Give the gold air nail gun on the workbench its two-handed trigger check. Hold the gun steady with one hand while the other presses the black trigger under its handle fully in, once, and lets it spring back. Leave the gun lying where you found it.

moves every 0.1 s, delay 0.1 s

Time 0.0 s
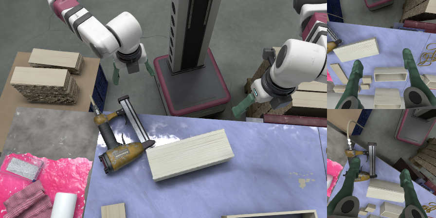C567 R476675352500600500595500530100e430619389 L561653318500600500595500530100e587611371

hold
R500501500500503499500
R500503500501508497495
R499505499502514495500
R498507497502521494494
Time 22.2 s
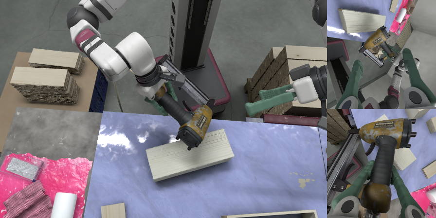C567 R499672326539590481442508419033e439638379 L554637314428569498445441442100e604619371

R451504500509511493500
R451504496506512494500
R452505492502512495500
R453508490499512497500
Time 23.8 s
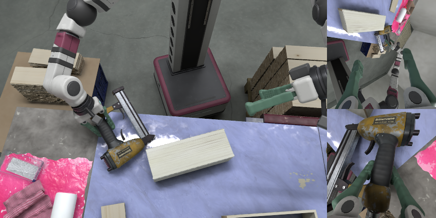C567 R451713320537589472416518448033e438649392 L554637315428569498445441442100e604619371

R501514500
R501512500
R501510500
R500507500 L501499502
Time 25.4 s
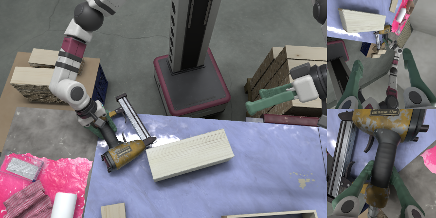C567 R452719320536589471416518448033e442652391 L554637315428569498445440442100e604619371

hold
R501506500501500500527
R501507500502500502500
R502504501502500502529
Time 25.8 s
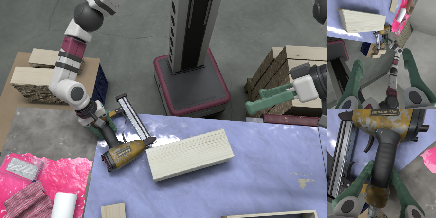C567 R452719320536589472416517448033e442652390 L554637315428569498445440442100e603619371

R500497503
R496489504500500500528
R493476506
R491467509500500500539
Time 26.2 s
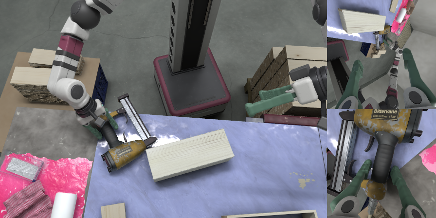C567 R450713321535590472416517448059e438648393 L554637314428569498445441441100e604619371

R490462511
R491463510500500500532
R493472507
R496482504
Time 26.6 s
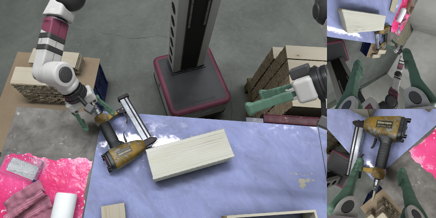C567 R446698325534590472416516449095e430635398 L554637315428569498445440442100e603619371

R498491502
hold
hold
hold
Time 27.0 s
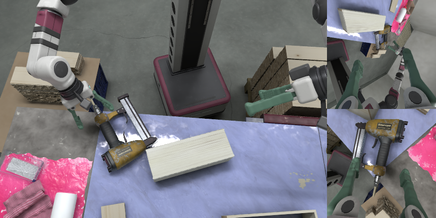C567 R446696325534590472416516448100e429632398 L554637314428569498445440442100e603619371

hold
hold
hold
hold
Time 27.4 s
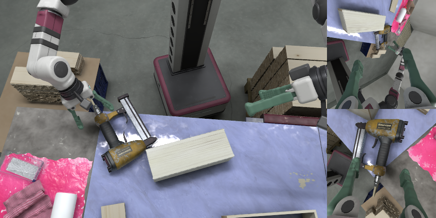C567 R446696325535590472416516448100e429632398 L554637314428569498445440442100e604619371

hold
hold
hold
hold
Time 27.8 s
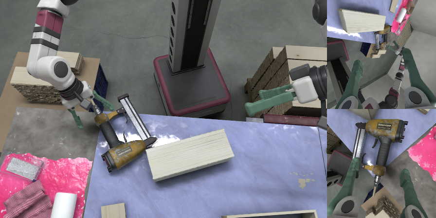C567 R446696325535590472416516448100e429632398 L554637314428569498445440442100e604619371

hold
hold
hold
hold
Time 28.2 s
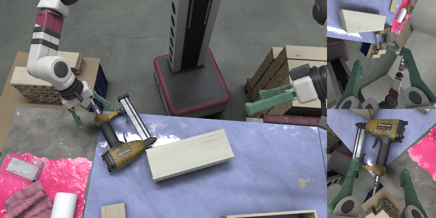C567 R446696325535590472416517448100e429632398 L554637314428569498445440442100e604619371

hold
hold
hold
hold
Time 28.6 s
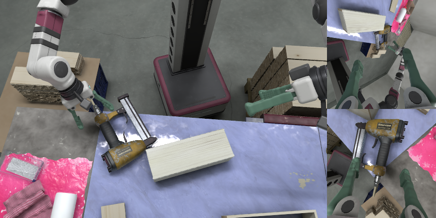C567 R446696325535590472416517448100e429632398 L554637314428569498445440442100e604619371

done
